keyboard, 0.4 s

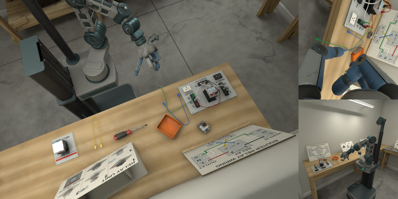R -28 976 589, 47 71 -53, -12 -55 -83, 25, tips 0 -26 157, -23 0 98, 0 17 150, -131 0 131. Base. Camera 1996, -7 92 38, 100 7 0

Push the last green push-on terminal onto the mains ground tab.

> a2 s3 k15 q24 j16 z2 middle 0 2 2
